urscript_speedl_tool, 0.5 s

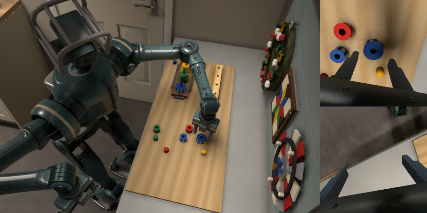R -257 881 300, 0 100 0, 47 0 88, 110. L 203 1042 681, 0 100 1, 90 1 -43, 60. Base. Camera 1121, 0 78 63, 100 0 0

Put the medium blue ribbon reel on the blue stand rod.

speedl(in_tool([0.000, 0.000, 0.000, 0.00, 0.00, 0.00]), a=5) # right
rq_move(0) # right
speedl(in_tool([0.001, -0.001, 0.016, 0.00, 0.00, 0.00]), a=5) # left
rq_move(117) # left
set_base([0.000, 0.000, 0.000])
